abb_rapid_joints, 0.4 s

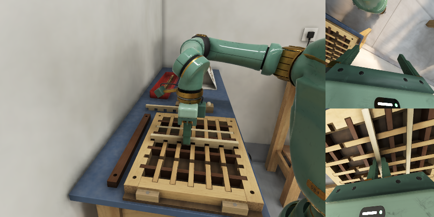R joints 114 39 -95 111 -118 106 59, 490 -148 39, 0 0 -100, -34 -94 0, 11. L joints 130 52 -72 127 -107 140 -149, 356 207 221, 0 0 -100, 0 100 0, 110. Torso joints 194. Base. Camera 644 323 361, -16 -89 -42, -98 17 0
T_ROB_R: MoveAbsJ [113.6,38.7,-95.3,111.4,-117.6,106.0,58.5], vmax, fine, tool0;
T_ROB_R: g_MoveTo 11.1;
T_ROB_L: MoveAbsJ [130.1,51.9,-71.6,127.1,-106.7,139.6,-149.4], vmax, fine, tool0;
T_ROB_L: g_MoveTo 110.0;
Set_torso [194.2];
Set_base [0.0,0.0,0.0];

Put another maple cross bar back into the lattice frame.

T_ROB_R: MoveAbsJ [113.2,38.5,-97.0,111.2,-117.5,103.6,59.5], vmax, fine, tool0;
T_ROB_R: g_MoveTo 0.1;
T_ROB_L: MoveAbsJ [130.0,51.8,-71.7,126.9,-106.8,139.5,-149.5], vmax, fine, tool0;
Set_base [0.2,0.1,0.0];
